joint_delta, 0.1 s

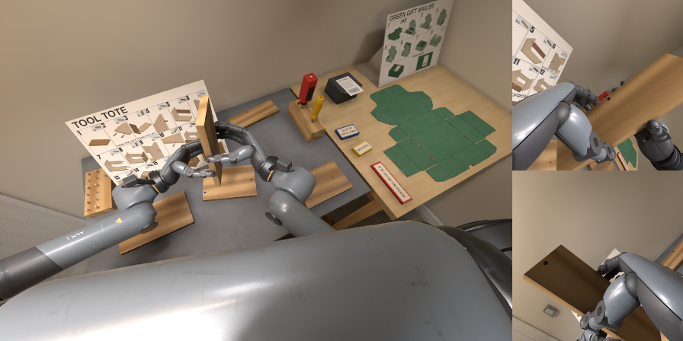R joints -19 25 -45 134 4 -12 93, 403 47 309, 14 99 3, 99 -14 -2, 74, tips 17 5 124, 28 94 125, 6 95 124, -17 96 121. L joints 6 71 -57 124 33 25 96, 406 68 239, -15 -99 -2, -99 15 1, 75, tips 17 -3 123, 28 -94 125, 6 -95 125, -17 -94 121. Torso joints 844. Base. Head -9 62. Camera 113 -10 699, 46 -7 -89, -16 -99 0

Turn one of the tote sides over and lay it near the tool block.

R499499500500499501499485t502537495i498480500m500487499r500494501 L498500501501501500500502t500500500i500498500m500498500r500498500 B500500500
